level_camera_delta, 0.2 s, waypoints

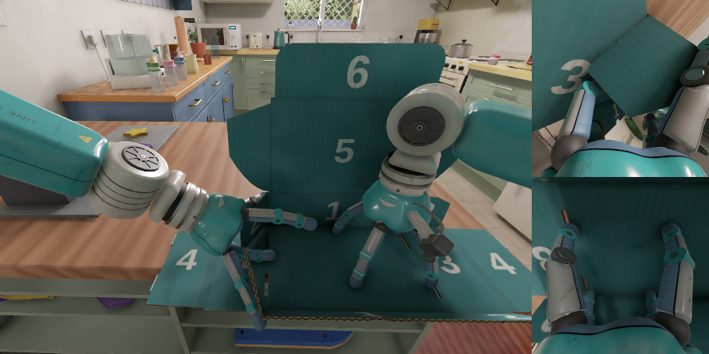R 178 299 266, 0 100 0, -70 0 71, 126, tips 0 -73 123, 73 0 123, 0 73 123, -73 0 123. L 13 278 252, 80 59 5, 3 -13 99, 126, tips 0 105 99, 15 0 123, 0 -104 100, -73 0 123. Base. Head 0 31. Camera 1151, 0 52 85, 100 0 0

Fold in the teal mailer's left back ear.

R500512499500501500491t500505502i495500502m500498502r505500502 L508492504488500499500t500500501i501500500m500499498r500500500 B500500500
